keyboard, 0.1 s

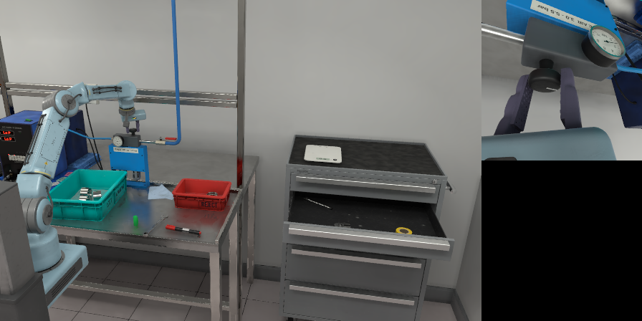R -496 551 1828, -6 96 26, -92 4 -38, 33. Base. Camera 899, 0 35 94, 100 -1 0

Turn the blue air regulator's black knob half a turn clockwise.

> w3 e9 x33
